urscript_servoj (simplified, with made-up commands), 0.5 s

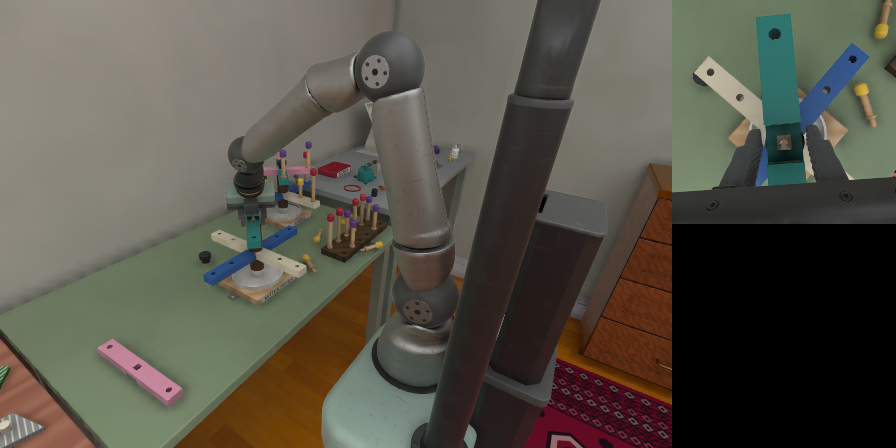R joints -8 11 -7 116 -27 38 65, 525 -55 192, 30 -30 -91, -70 -71 0, 40. Torso joints 464. Base. Camera -98 526 618, 48 -75 -46, -83 -55 4
servoj([-0.1457, 0.1877, -0.1308, 2.0300, -0.4718, 0.6676, 1.1337])
rq_move(162)
set_torso([0.464])
set_base([0.000, 0.000, 0.0000])

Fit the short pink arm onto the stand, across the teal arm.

servoj([-0.1636, 0.1364, -0.1147, 2.0162, -0.4511, 0.7449, 1.1160])
rq_move(142)
set_base([0.000, 0.000, -0.0001])
